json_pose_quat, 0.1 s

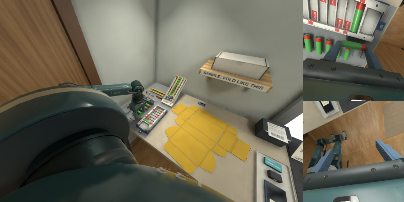R 284 -394 366, 0 0 -100, 0 -100 0, 110. L 337 442 70, 1 1 -100, -98 -20 -1, 63. Base. Head 47 41. Camera 87 62 577, 51 55 -66, 73 -68 0
{"right": {"position": [0.284, -0.394, 0.366], "rotation": [0.000, -1.000, 0.000, 0.000], "gripper": 0.110}, "left": {"position": [0.337, 0.442, 0.070], "rotation": [0.005, -0.775, 0.632, 0.000], "gripper": 0.063}, "base": [0.000, 0.000, 0.000], "head": [0.819, 0.720]}

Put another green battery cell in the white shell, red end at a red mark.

{"right": {"position": [0.283, -0.395, 0.366]}, "left": {"position": [0.347, 0.428, 0.070], "rotation": [0.005, -0.623, 0.782, -0.001], "gripper": 0.056}, "head": [0.818, 0.720]}
